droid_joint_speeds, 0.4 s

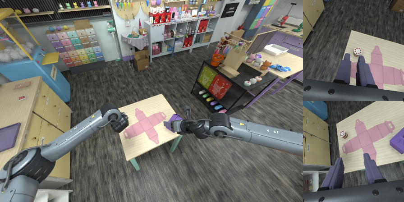R joints 87 58 -105 119 -30 -22 -51, 535 -150 410, 55 44 -71, 26 -90 -35, 44. L joints 69 25 -76 86 -82 -64 -15, 636 171 380, 65 29 -71, 41 -91 0, 17. Torso joints 643. Base. Camera 236 -9 992, 64 -8 -77, -12 -99 0

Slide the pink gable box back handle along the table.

[0.00, 0.00, -0.01, 0.00, 0.01, 0.00, 0.00, 0.53, 0.00, 0.00, -0.01, 0.00, 0.00, 0.00, 0.01, 0.82, -0.100, 0.000, 0.000, 0.000]
